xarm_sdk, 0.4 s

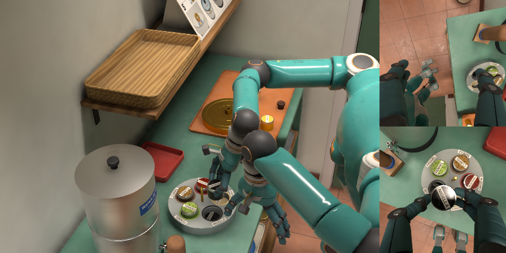R 503 126 132, 34 7 -94, 20 -98 1, 42, tips 0 -29 145, 12 30 146, -12 30 146. L 384 338 227, 0 0 -100, 92 -40 0, 126, tips 0 75 145, 12 -74 147, -12 -74 147. Camera 372 1082 1087, 16 -78 -61, -99 -16 -6
right.set_servo_cartesian([503.5, 125.9, 132.3, 179.7, -20.1, 11.8])
right.set_gripper_position(280)
right.move_thumb(0.0, -29.1, 144.8)
right.move_index(11.5, 29.6, 146.2)
right.move_middle(-11.5, 29.6, 146.4)
left.set_servo_cartesian([383.7, 337.8, 227.0, -180.0, 0.0, 66.2])
left.set_gripper_position(850)
left.move_thumb(0.0, 75.1, 145.4)
left.move_index(11.5, -74.0, 146.6)
left.move_middle(-11.5, -74.0, 146.6)

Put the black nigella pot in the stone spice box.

right.set_servo_cartesian([512.1, 147.1, 95.2, 180.1, -20.4, 11.7])
right.set_gripper_position(182)
right.move_thumb(0.0, -14.9, 140.7)
right.move_index(11.5, 18.0, 143.4)
right.move_middle(-11.5, 18.0, 143.1)
left.set_servo_cartesian([383.7, 337.3, 227.2, -180.0, 0.0, 66.2])
